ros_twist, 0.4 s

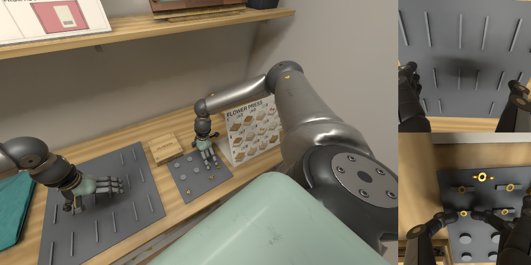R 475 -304 16, 0 0 -100, -100 4 0, 20, tips 0 -20 128, 23 102 129, 0 18 130, -23 99 133. L 491 184 106, 0 1 -100, 12 99 1, 126, tips 0 92 134, 23 -90 136, 0 -90 136, -23 -90 137. Base. Head -34 49. Camera 120 -44 695, 54 -37 -75, -56 -83 0

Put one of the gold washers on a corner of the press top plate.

right_twist: {linear: {x: 0.001, y: 0.000, z: -0.007}, angular: {x: 0.00, y: 0.00, z: 0.00}}
right_gripper: {position: 0.015}
right_thumb: {thumb_x: 0.000, thumb_y: 0.009, thumb_z: 0.001}
right_index: {index_x: 0.000, index_y: 0.000, index_z: 0.000}
right_middle: {middle_x: 0.000, middle_y: -0.009, middle_z: 0.000}
right_ring: {ring_x: 0.000, ring_y: 0.000, ring_z: 0.000}
left_twist: {linear: {x: 0.000, y: 0.000, z: 0.000}, angular: {x: 0.00, y: 0.00, z: 0.00}}
left_gripper: {position: 0.126}
left_thumb: {thumb_x: 0.000, thumb_y: 0.000, thumb_z: 0.000}
left_index: {index_x: 0.000, index_y: 0.000, index_z: 0.000}
left_middle: {middle_x: 0.000, middle_y: 0.000, middle_z: 0.000}
left_ring: {ring_x: 0.000, ring_y: 0.000, ring_z: 0.000}
cmd_vel: {linear: {x: 0.000, y: 0.000}, angular: {z: 0.000}}
head: {pan: 0.00, tilt: 0.00}
